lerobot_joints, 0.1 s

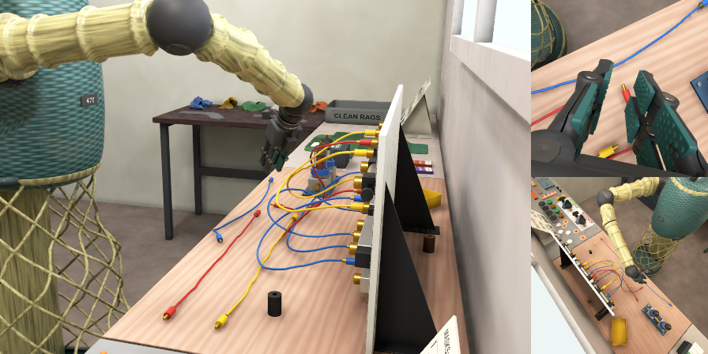R joints 100 3 66 91 -45 -53 -76, 579 297 150, -41 34 -84, 63 77 0, 25. Torso joints 712. Camera 1089 -1113 527, -34 90 -27, 94 35 0
{"j1.pos": 99.7, "j2.pos": 3.1, "j3.pos": 65.5, "j4.pos": 90.6, "j5.pos": -45.2, "j6.pos": -52.7, "j7.pos": -75.5, "grip.pos": 23, "t1.pos": 711.7}

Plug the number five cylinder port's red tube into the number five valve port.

{"j1.pos": 94.7, "j2.pos": 1.4, "j3.pos": 68.6, "j4.pos": 83.8, "j5.pos": -43.8, "j6.pos": -60.8, "j7.pos": -85.4, "grip.pos": 23, "t1.pos": 709.9}
